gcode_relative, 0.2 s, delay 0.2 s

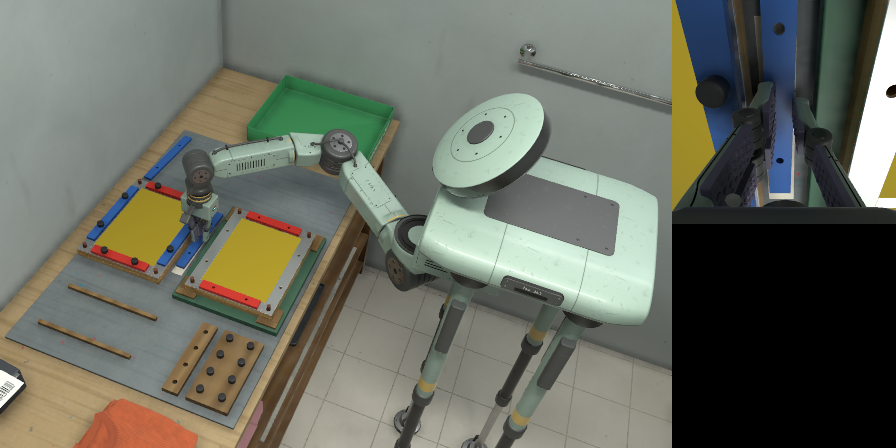R 804 8 35, 1 0 -100, -100 2 -1, 13. Base. Camera 139 1130 1457, 18 -67 -72, -93 -35 10

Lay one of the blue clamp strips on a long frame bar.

G91 G1 X0.3 Y-13.8 Z0.0 A0.0 B0.0 C0.0 S13.2
